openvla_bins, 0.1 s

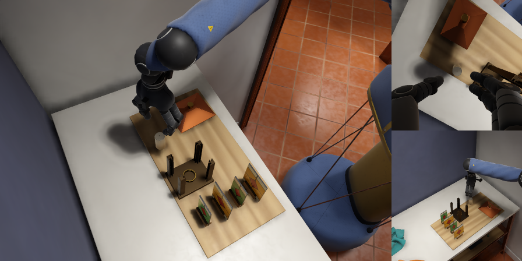R -115 -30 944, -4 52 86, 85 46 -24, 57, tips 0 -41 176, 15 39 178, -15 39 178. Base. Camera 960, 5 -52 -85

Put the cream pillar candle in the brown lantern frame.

128 132 134 128 128 128 97 128 128 128 128 128 128 128 128 128 128 128 128
